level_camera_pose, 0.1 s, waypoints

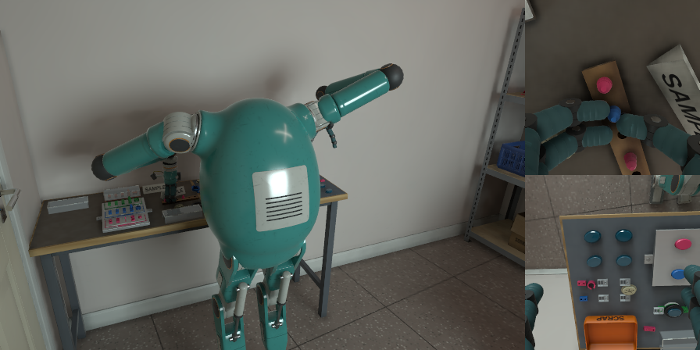R 267 501 1578, 1 100 1, -92 1 -40, 126, tips 0 -75 146, 12 74 147, -12 74 147. L -381 711 1445, -1 100 1, -5 -1 100, 4, tips 0 12 130, 12 -11 131, -12 -7 130. Base. Camera 722, 1 38 93, 100 -1 0
R567625645501600501408501460126t500500500i500500500m500500500 L405678611499600501495499600004t500500500i500500500m500500500 B500500500

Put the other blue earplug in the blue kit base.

R567625645500600500408500460126 L405676611499600501496498600000t500498499i500503499m500501500
